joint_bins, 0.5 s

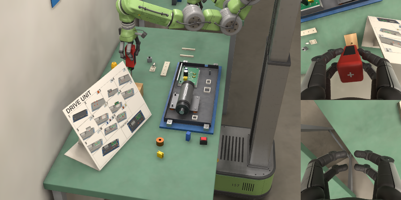R joints 34 -21 57 79 116 152 23, 378 -399 120, 0 0 -100, 52 86 0, 14, tips 19 -15 131, 18 15 131, -18 15 130, -18 -15 131. L joints 17 25 63 23 121 147 0, 593 351 251, -2 -1 -100, 24 97 -1, 32, tips 20 22 146, 18 -26 146, -18 -23 146, -18 27 146. Torso joints 816. Base. Camera 145 1951 1246, 17 -78 -61, -98 -20 -2

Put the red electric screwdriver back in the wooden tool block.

128 128 128 128 128 128 128 30 128 128 128 128 128 128 128 128 128 128 128 128 127 130 119 132 130 122 133 35 128 128 128 128 128 128 128 128 128 128 128 128 128 128 128 128
